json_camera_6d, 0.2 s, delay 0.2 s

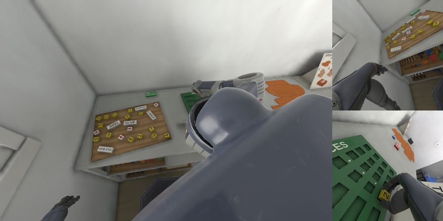R 316 -22 859, 3 74 67, 98 -16 14, 21, tips 15 29 124, 24 65 126, 6 65 125, -10 43 56, -22 42 51. L -326 386 399, 0 61 79, 46 70 -55, 96, tips 15 12 123, 21 -106 124, 4 -106 125, -13 -107 122, -28 -104 102. Base. Head -47 52. Camera 705, 0 -61 -79
{"right": {"position": [0.316, -0.022, 0.859], "rotation": [-0.212, -0.652, 0.728, 0.977, -0.164, 0.138], "gripper": 0.021, "thumb": [0.015, 0.029, 0.124], "index": [0.024, 0.065, 0.126], "middle": [0.006, 0.065, 0.125], "ring": [-0.010, 0.043, 0.056], "little": [-0.022, 0.042, 0.051]}, "left": {"position": [-0.326, 0.386, 0.399], "rotation": [0.887, -0.364, 0.284, 0.462, 0.699, -0.545], "gripper": 0.096, "thumb": [0.015, 0.012, 0.123], "index": [0.021, -0.106, 0.124], "middle": [0.004, -0.106, 0.125], "ring": [-0.013, -0.107, 0.122], "little": [-0.028, -0.104, 0.102]}, "base": [0.000, 0.000, 0.000], "head": [-0.815, 0.908]}

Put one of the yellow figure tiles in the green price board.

{"right": {"position": [0.315, -0.016, 0.865], "rotation": [-0.204, -0.653, 0.730, 0.979, -0.157, 0.133], "gripper": 0.006, "thumb": [0.016, 0.043, 0.120], "index": [0.023, 0.057, 0.124], "middle": [0.006, 0.058, 0.122], "ring": [-0.011, 0.043, 0.056], "little": [-0.021, 0.041, 0.051]}, "left": {"position": [-0.326, 0.386, 0.399], "rotation": [0.887, -0.365, 0.284, 0.462, 0.699, -0.545], "gripper": 0.096, "thumb": [0.015, 0.012, 0.123], "index": [0.021, -0.106, 0.124], "middle": [0.004, -0.106, 0.125], "ring": [-0.013, -0.107, 0.122], "little": [-0.028, -0.104, 0.102]}, "base": [0.000, 0.000, 0.000], "head": [-0.814, 0.907]}
